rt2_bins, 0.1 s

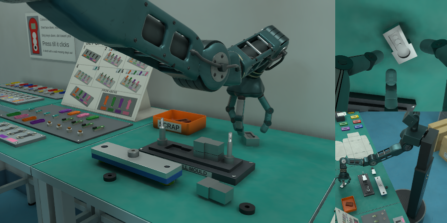R 495 419 46, 0 0 -100, 45 -89 0, 50, tips 0 -22 152, 48 28 153, -19 11 152. Base. Camera 194 -392 313, 11 96 -25, 99 -11 0

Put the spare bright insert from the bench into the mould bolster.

0 128 128 123 128 128 128 169 128 128 128 128 128 128 128 128 128 128 128 128
